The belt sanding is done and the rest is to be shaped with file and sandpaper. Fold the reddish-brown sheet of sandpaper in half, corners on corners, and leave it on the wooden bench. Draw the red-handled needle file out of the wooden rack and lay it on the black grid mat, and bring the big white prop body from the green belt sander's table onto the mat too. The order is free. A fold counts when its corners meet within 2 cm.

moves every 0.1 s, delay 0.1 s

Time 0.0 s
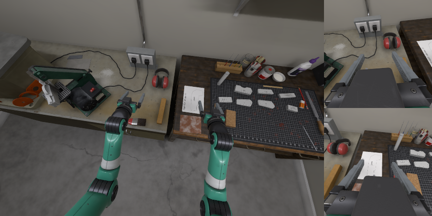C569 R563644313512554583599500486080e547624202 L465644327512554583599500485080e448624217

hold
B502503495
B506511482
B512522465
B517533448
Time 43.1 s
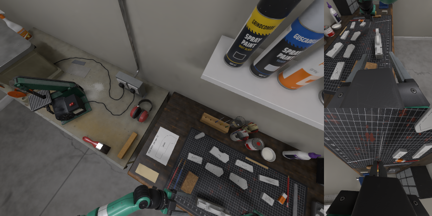C568 R630691174566572477543490590004e532629179 L535673195582550474469500405062e430628188

R509533495499499504500
R506529498501500504500
R503521499
R502513500
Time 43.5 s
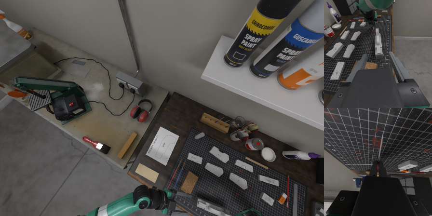C568 R634703170563573473539500592004e541630181 L535673195582550474469500405062e430628188

R500506500501500500500
hold
hold
hold
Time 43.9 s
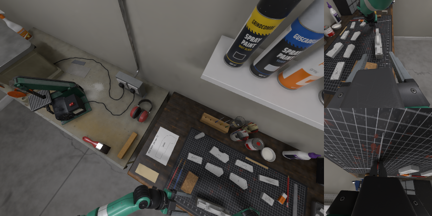C568 R635706170562574474539500592004e544630181 L535673195582550474469500405062e430628188

R500500500500500500522
hold
hold
hold
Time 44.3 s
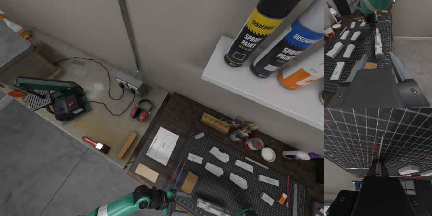C568 R635706170562574474539500592018e544630181 L535673195582550474469500405062e430628188

hold
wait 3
R500499500
R500494500
R500487500
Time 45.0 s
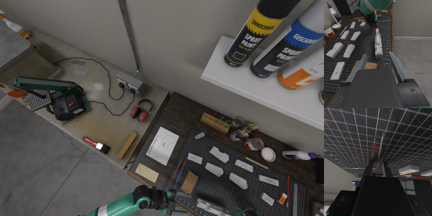C568 R635706170562574474539500592026e544630181 L535673195582550474469500405062e430628188

R499476501
R497466502499500499500
R495458503499500498500
R493455503498500497500
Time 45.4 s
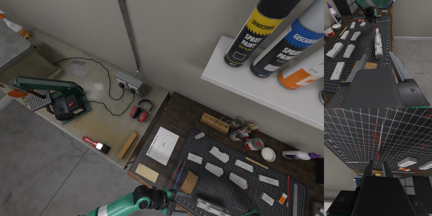C568 R634697170563573474539500592026e540630181 L535673195582550474469500405062e430628188

R493460502498500496500
R495468502
R497482501
hold
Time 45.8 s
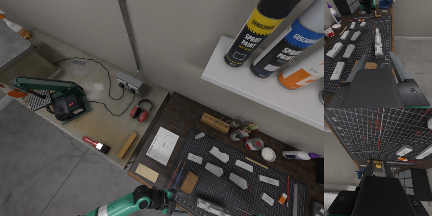C568 R631683171565570472539500592026e532629179 L535673195582550474469500405062e430628188

hold
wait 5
R500499500
hold
hold
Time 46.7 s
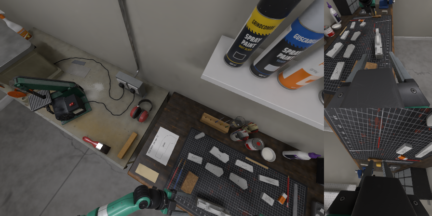C568 R631682171565570472539500592026e532629179 L535673195582550474469500405062e430628188

hold
hold
hold
hold
